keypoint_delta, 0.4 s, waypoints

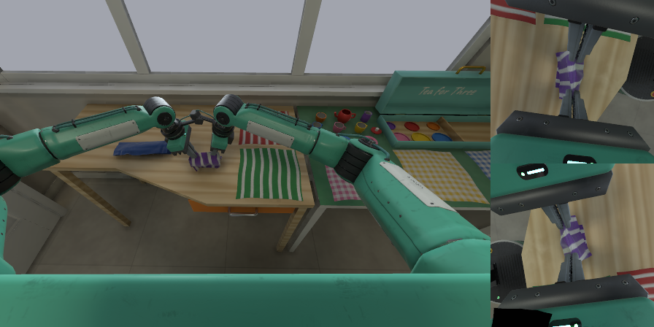R -116 544 479, -34 94 9, 0 -9 100, 3. L -192 554 474, 25 97 9, 0 9 -100, 4. Base. Head 0 52. Camera 1396, 0 79 61, 100 0 0

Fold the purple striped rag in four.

R500513471500499520500497511 L499512471501499522501497512
